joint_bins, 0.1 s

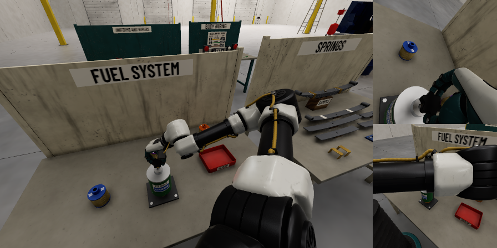R joints -31 95 128 43 -33 47, 405 -336 274, 0 0 -100, 95 30 0, 38, tips 14 19 124, 23 72 125, 6 71 125, -10 43 56, -22 41 51. Torso joints 448. Base. Camera 43 -76 805, 48 -64 -60, -80 -60 0

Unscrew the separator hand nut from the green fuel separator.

134 125 131 131 119 128 60 128 128 128 128 128 128 128 128 128 128 128 128 128 128 128 128 128 128 128
